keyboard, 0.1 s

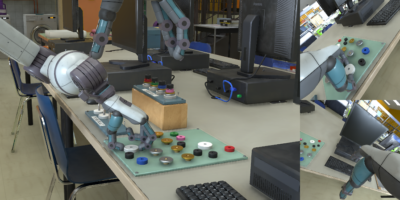R -22 86 750, 0 100 0, 98 0 20, 119, tips 21 -14 152, 30 130 154, 6 130 155. L -51 429 1166, 3 100 1, -100 3 4, 22, tips 24 -28 133, 25 -87 135, 9 -53 89. Base. Camera 428, 0 23 97, 100 -1 0

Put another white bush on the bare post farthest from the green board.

L> r3 x15
